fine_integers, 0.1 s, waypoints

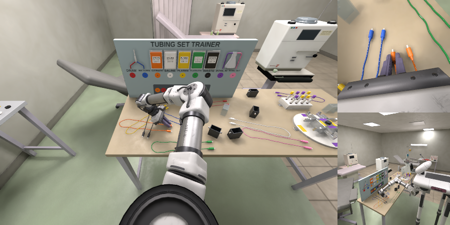R 751 0 16, -15 -66 -74, -97 22 0, 11. Base. Head 0 45. Camera 249 0 624, 71 0 -71, 0 -100 0
75101,40,1560,15550,-19494,6052,1146,0,0,0,7,7862

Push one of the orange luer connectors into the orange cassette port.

75046,-8,3217,15664,-19580,6040,0,-28,48,-3,33,7858
